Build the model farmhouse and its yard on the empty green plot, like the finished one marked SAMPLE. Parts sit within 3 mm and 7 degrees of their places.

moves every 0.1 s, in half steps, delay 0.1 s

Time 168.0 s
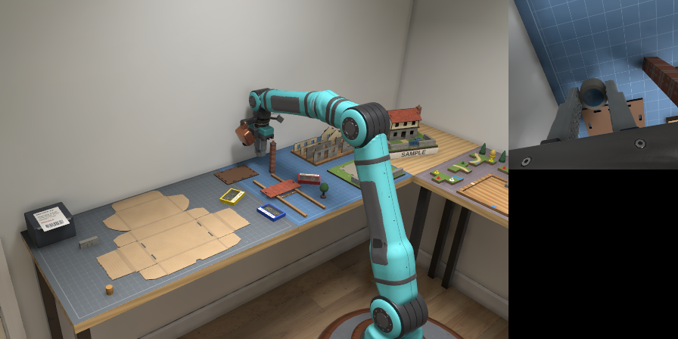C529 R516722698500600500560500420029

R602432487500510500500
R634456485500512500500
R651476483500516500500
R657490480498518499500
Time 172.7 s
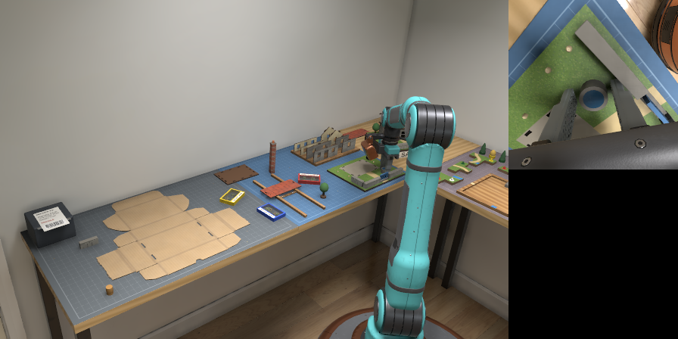C529 R641736684500600500513500401041

R495442495
R489418489
R467412472
R434418445
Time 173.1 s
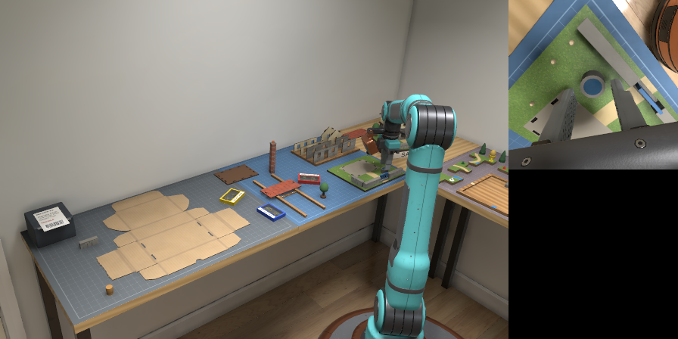C529 R640726683500600500513500401041

R403438423
R383456404
R372474397
R369488393
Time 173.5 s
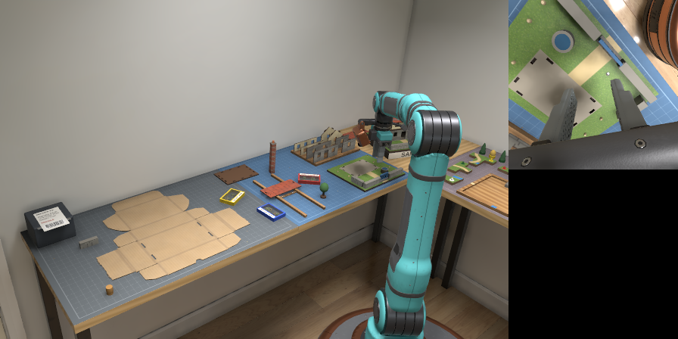C529 R623716670500600500513500401041

R367498392
R365502392
R365502392
R365502392
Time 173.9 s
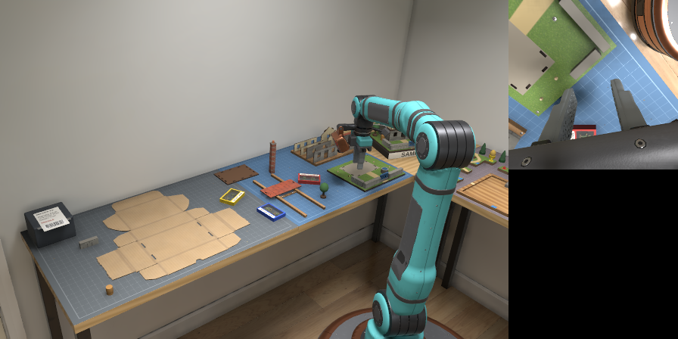C529 R600716652501600500513500401041

R367504392
R366504392
R365506392
R364504392
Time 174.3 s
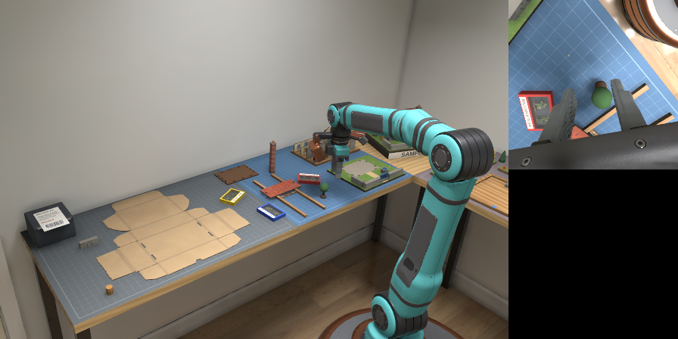C529 R577716634501600500513500401041

R365504392
R365504392
R365504392
R365504392
